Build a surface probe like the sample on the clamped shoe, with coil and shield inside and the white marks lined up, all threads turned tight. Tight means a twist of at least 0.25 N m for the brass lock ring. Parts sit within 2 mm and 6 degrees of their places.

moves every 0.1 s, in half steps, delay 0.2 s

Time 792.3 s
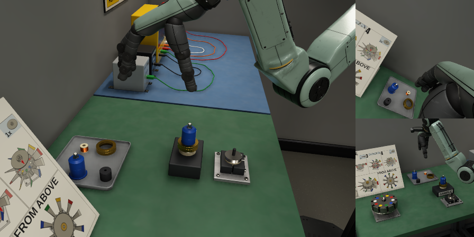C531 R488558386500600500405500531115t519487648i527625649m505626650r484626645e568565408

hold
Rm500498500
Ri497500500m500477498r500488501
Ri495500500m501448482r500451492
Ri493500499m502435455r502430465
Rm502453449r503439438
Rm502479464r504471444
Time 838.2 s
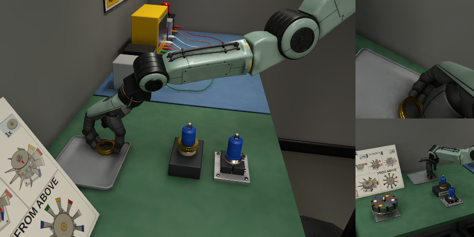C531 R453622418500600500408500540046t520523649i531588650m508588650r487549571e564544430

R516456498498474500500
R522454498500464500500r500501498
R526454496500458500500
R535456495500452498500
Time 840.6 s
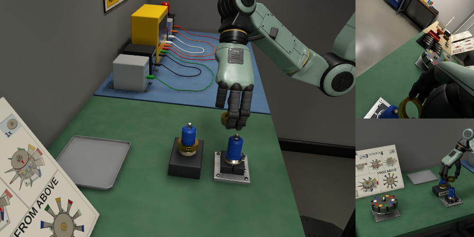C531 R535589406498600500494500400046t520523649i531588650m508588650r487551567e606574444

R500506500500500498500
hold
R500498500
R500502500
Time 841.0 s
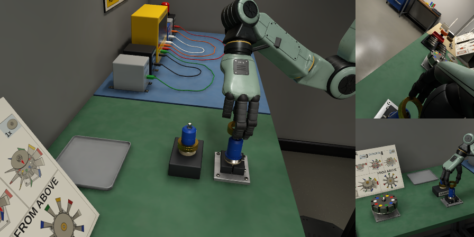C531 R537594405500600500496500400046t520523649i531588650m508588650r487551567e610575444

R498510502
R498520502
R500528502
R502532500
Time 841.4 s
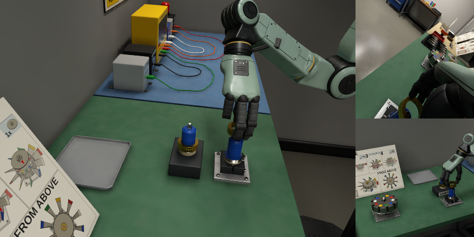C531 R537596405500600500496500400046t520523649i531588650m508588650r487551567e610575444

R502526500
R500520500
R498516500
R500516500
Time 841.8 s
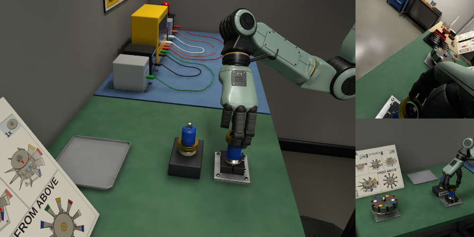C531 R537602405500600500496500400046t520523649i531588650m508588650r487551567e613576445

R500522500
R500526500
R502526500
R502524500
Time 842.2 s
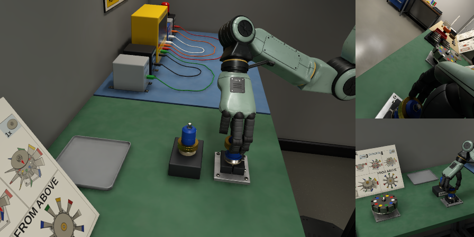C531 R537607405500600500496500400046t520523649i531588650m508588650r487551567e614576445

R500518500
R500510500
R500506500
R500504500
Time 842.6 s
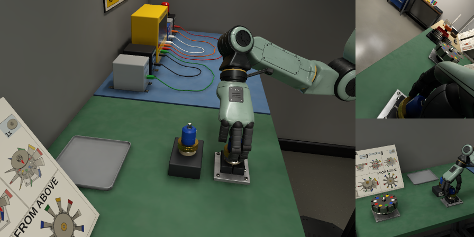C531 R537611405500600500496500400046t520523649i531588650m508588650r487551567e615577445

R500502500
hold
hold
R500502500500518500500
R500502500500536500500
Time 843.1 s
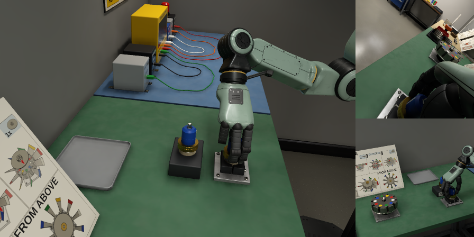C531 R537612405500600500496500400046t520523649i531588650m508588650r487551567e616577445

R500500500500552500500
R500502500500564500500
R500502500500570502500
R500502500500570502500
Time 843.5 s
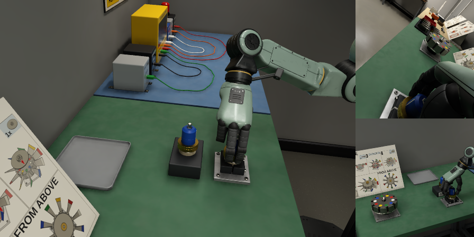C531 R537612405501600500471500404046t520523649i531588650m508588650r487551567e623578446

R500502500500568502500
R500502500502564500500
R500502500502560500500
R500502500500560502500
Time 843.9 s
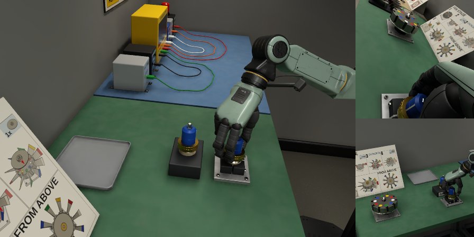C531 R537612405500600500427500432046t520523649i531588650m508588650r487551567e636579447

R500502500500560502500
R500502500500558500500
R500502500500558500500
R500502500502560500500
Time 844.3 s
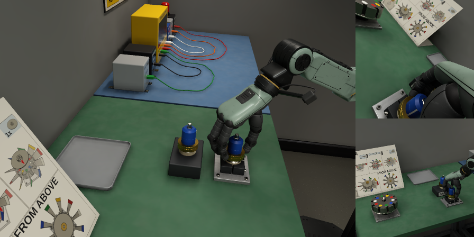C531 R537612405500600500402500478046t520523649i531588650m508588650r487551567e641579449

R500502500502562500500
R500502500500566500500
R500502500500568500500
R500502500500570498500
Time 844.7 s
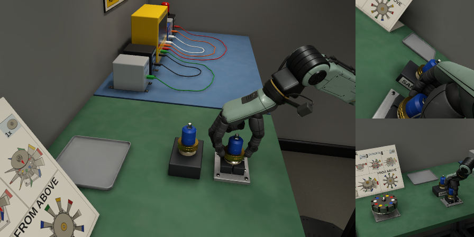C531 R537612405500600500403500525046t520523649i531588650m508588650r487551567e636579446

R500502500500570498500
R500502500502570498500
R500502500502570498500
R500500500500548498500
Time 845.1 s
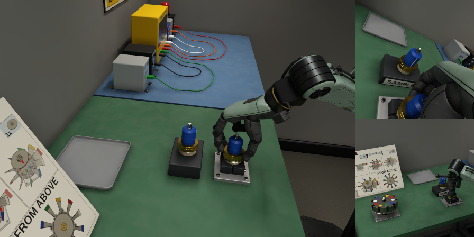C531 R537612405499600500430500572046t520523649i531588650m508588650r487551567e625578437

R500500500500518498500
hold
R500500500500500500500
hold
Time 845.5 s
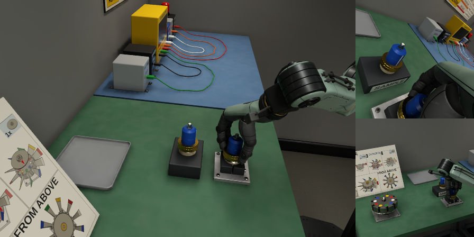C531 R537612405500600500454500589046t520523649i531588650m508588650r487551567e620577432

R500502500t501514497i500494499m499494498r500501500
R500502500500498500500t501506499i500497499m500497499
R500502500500496500500t500499500i499500500m501500500r500499500
Ri499501500m501501500r500499500
Rt500499500i500501500m500501500
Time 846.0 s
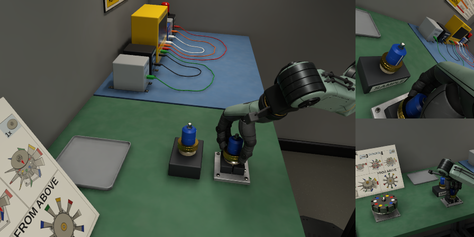C531 R537613405500600500453500588047t520523648i531588650m508588650r487552567e620577433

Ri500501500m500501500
R500500500500498500500t500498500i500502500m500502500
R500500500500476500500t500495500i500505500m500507500r500500502
R500502500500446500500t500492500i500508500m500509500r500499506
R502502502500432500500t500490500i500510500m500510500r500499506
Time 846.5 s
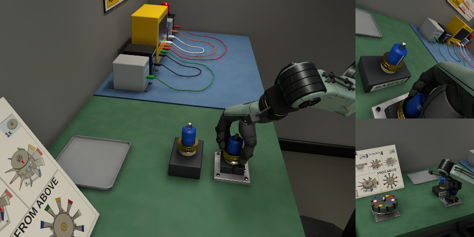C531 R537613405500600500452500588051t520521649i531590650m509590650r487551567e621577433

R502500502498428500500t500490500i500511500m500510500r500499507
R500500500498426500500t500489500i500511500m500511500r500499506
R500500500500428502500i500508500r500499506
R500500500498432502500
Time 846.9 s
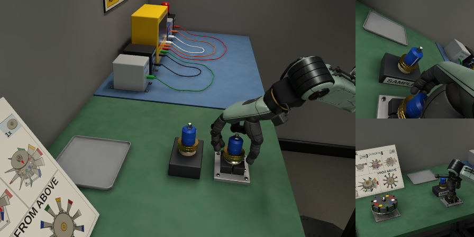C531 R537613405501600500417501556072t520510649i531601650m509601650r487549574e631579441

R500498500498436502500
R500498500498440502500
R500500500498440502500
R498500500498440502500
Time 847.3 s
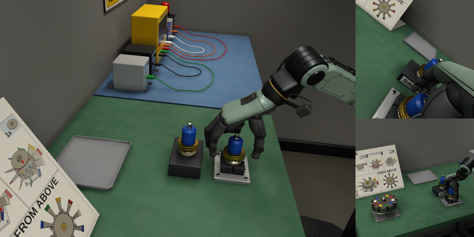C531 R537613405501600501400501500087t520503649i531609650m509609650r487548580e640579448

R500500502500442500500
R500500502500442500500
R498498500498442500500
R498498500498440500500
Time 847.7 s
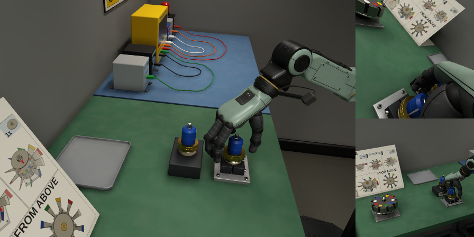C531 R537613405500600501408501461088t520503649i531609650m509609650r487548580e641579448

R500500500500438500500
R500500500500434500500
R500500500500434498500
R500500502500456498500
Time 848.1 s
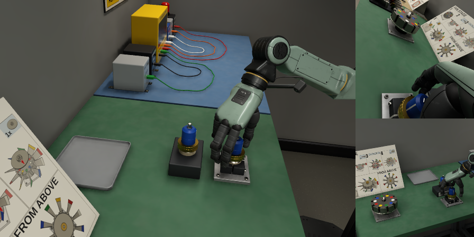C531 R537613405499600500441500419088t520503649i531609650m509609650r487548580e631579446

R498500502500484498500
hold
hold
R479500490
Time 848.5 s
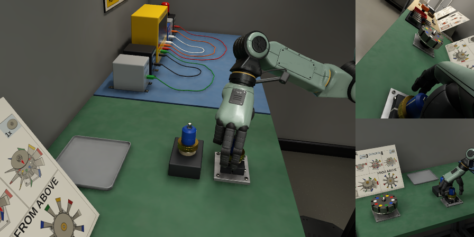C531 R537613406500600500465500406088t520503649i531609650m509609650r487548580e625579446

R458500480
R462500472
R483502470
R514500479
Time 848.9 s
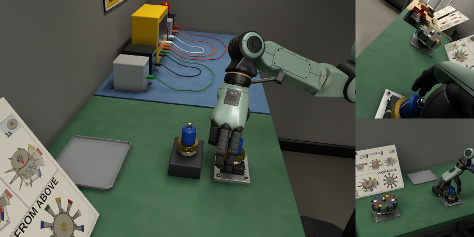C531 R531613403500600500465500406088t520503649i531609650m509609650r487548580e618577444

R538498485t500505500
R542500480t504507501
R535500465t506509501
R520500454t506511501
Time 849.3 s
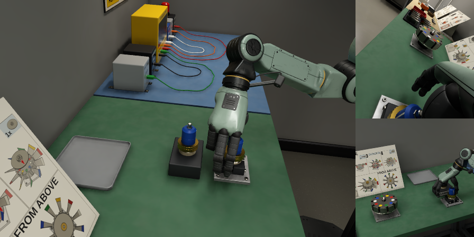C531 R535613399500600501465501406094t515496648i531609650m509609650r487549580e623578444

R503500450t501514501
R484500456t497513501
R469498465t494511501
R460498480t493506500
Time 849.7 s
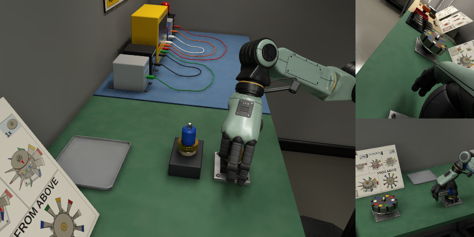C531 R538613390500600501464501407087t526503649i531609650m509609650r487549580e623578442

R454500496t492502500
R456500514t492498500
R463500529t493495500
R478500538t495493499
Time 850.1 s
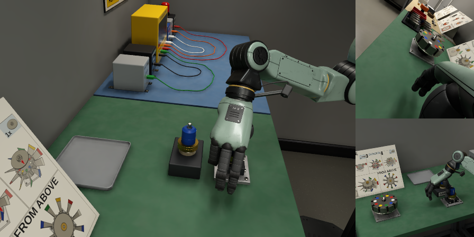C531 R530613386501600501464501407078t521512649i531609650m509609650r487549580e614576440

R494502546t497491499
R512502545t500489499
R526500541t503489499
R538500526t506491500
